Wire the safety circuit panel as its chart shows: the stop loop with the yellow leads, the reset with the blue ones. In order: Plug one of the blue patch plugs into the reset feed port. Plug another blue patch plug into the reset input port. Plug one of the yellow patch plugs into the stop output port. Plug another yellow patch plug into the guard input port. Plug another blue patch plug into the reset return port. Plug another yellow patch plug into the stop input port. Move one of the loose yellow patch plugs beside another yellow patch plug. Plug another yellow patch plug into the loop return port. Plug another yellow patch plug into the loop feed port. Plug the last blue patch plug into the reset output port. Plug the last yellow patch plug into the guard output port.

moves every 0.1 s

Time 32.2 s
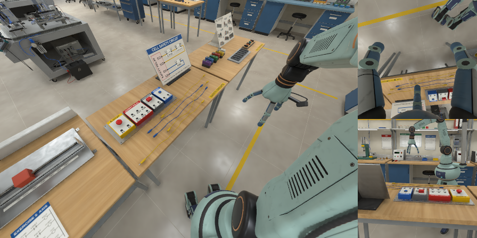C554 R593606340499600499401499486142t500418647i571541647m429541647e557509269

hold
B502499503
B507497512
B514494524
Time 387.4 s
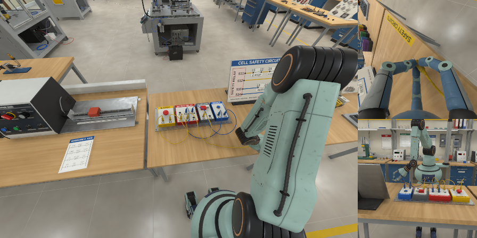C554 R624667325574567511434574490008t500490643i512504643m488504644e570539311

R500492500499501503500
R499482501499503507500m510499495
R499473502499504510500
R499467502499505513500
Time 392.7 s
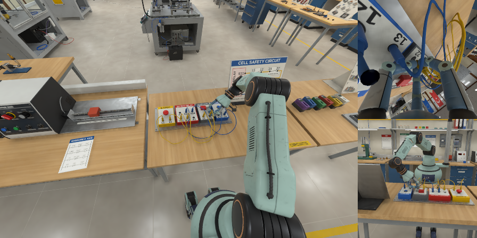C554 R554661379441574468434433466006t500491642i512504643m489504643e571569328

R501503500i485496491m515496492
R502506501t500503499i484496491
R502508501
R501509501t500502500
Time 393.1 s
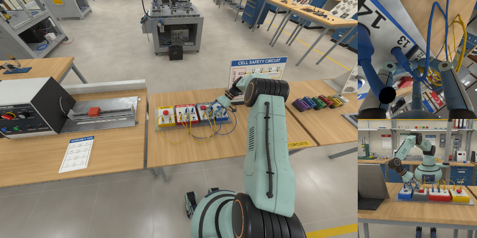C554 R555663379441574468434433466004t500493641i511504642m489504643e572570328

R501507501t500501500
Rt500502499i487495494m513494493
Ri488495493
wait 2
R500502500t500501499m513495493
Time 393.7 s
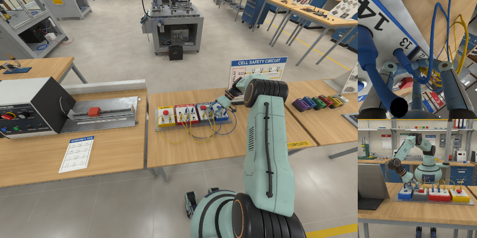C554 R555664380441574468435433466003t500494641i511504643m489504643e572571329

R500500500t500497501i493498497m507498496
R500499500t500490505i501503502m499503502
R500498500t500485506i507507504m493506504
R500498500503499495500i508507504m492507504
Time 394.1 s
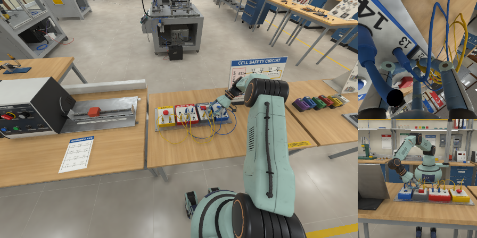C554 R555663379441575469434433465014t500488643i514508645m486507646e572571328

R499498499505499490500t500488504i508507503m491507503
R498497498507500487500t500487504i504503501m496503501
R497497498507500486500t500487504i501501500m499501500
R496497498507499486500t500487504
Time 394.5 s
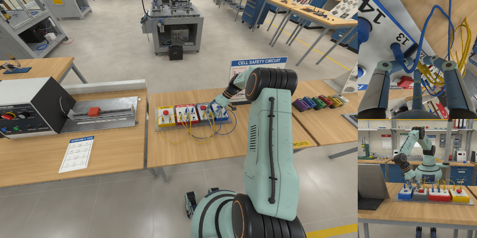C554 R555662379457587476423451459028t500480646i519512647m480511647e567559325

R496497498508499485500t500489503
R496497498508500485500
R496497498508500485500
R496497498508499486500
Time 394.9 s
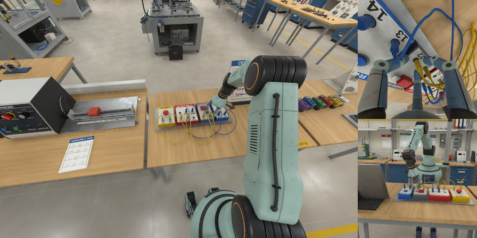C554 R553661378477597487415474454034t500471648i519512647m481511647e559547319

R495496498508499486500t500504500
R496496498507500487500t500507499
R497497498506500488500
R497498499505500491500t500504499
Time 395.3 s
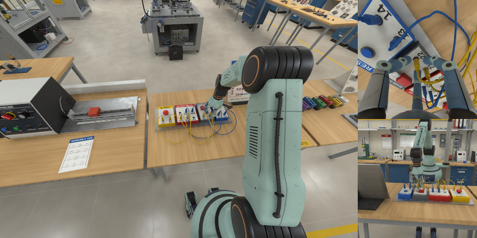C554 R553660378495600497413494452030t500477647i519512647m481511647e553540315

R497498499504499493500
hold
hold
hold
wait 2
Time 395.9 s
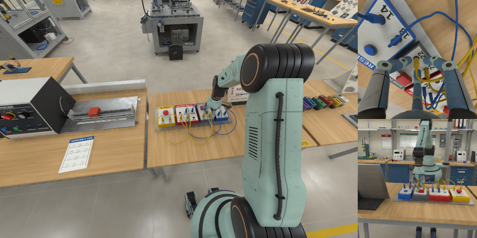C554 R552659377500600500413500451029t500478647i519512647m481511647e551538313

R502501500
R503501501t500506500i496497500m505497500
hold
Rt500506500i495497500m505497500
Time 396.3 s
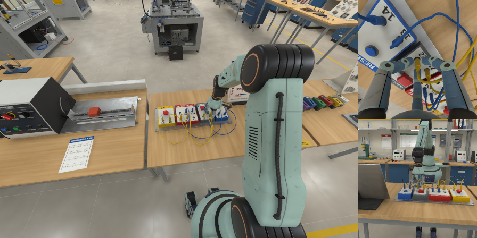C554 R553660378500600500413500451020t500483647i516509647m485509647e551539313

Rt500506500i495497500m505497500
Rt500506500i495497500m505497500
Rt500506500i495497500m505497500
Rt500502499i495497499m502499499
